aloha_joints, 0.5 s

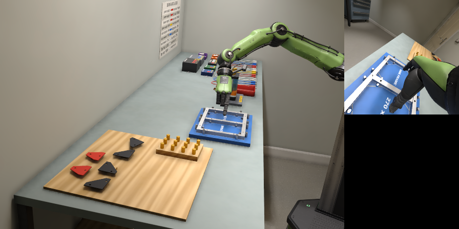R joints -43 125 63 47 111, 551 -506 87, -1 7 -100, 93 38 2, 70, tips 14 -12 123, 16 105 124, 6 43 77, -10 40 66. Torso joints 562. Base. Camera 1863 74 592, -78 -50 -36, -56 82 7
[-0.750, 2.186, 1.108, 0.815, 1.940, 0.73, 0.014, -0.012, 0.123, 0.016, 0.105, 0.124, 0.006, 0.043, 0.077, -0.010, 0.040, 0.066, 0.562, 0.000, 0.000, 0.000]

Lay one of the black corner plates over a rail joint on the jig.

[-0.755, 2.189, 1.105, 0.814, 1.943, 0.74, 0.015, -0.012, 0.123, 0.016, 0.106, 0.124, 0.006, 0.044, 0.075, -0.010, 0.040, 0.066, 0.562, 0.023, 0.000, 0.000]
